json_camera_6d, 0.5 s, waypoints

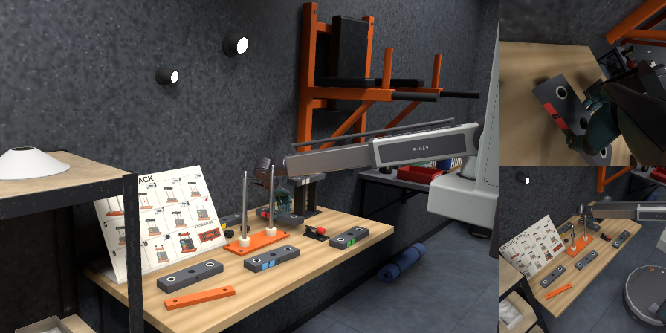R 119 192 1687, 14 99 8, 46 -13 88, 49, tips 17 13 123, 21 78 123, 4 75 124, -13 73 119, -28 71 108. Base. Camera 586, 2 -98 -21
{"arm": {"position": [0.119, 0.192, 1.687], "rotation": [-0.877, 0.091, 0.472, 0.458, -0.135, 0.879], "gripper": 0.049, "thumb": [0.017, 0.013, 0.123], "index": [0.021, 0.078, 0.123], "middle": [0.004, 0.075, 0.124], "ring": [-0.013, 0.073, 0.119], "little": [-0.028, 0.071, 0.108]}, "base": [0.000, 0.000, 0.000]}

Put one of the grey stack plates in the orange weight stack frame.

{"arm": {"position": [0.107, 0.102, 1.665], "rotation": [-0.897, 0.102, 0.430, 0.415, -0.138, 0.899], "gripper": 0.034, "thumb": [0.018, 0.047, 0.112], "index": [0.020, 0.057, 0.120], "middle": [0.005, 0.062, 0.120], "ring": [-0.012, 0.069, 0.118], "little": [-0.028, 0.071, 0.108]}, "base": [0.000, 0.000, 0.000]}
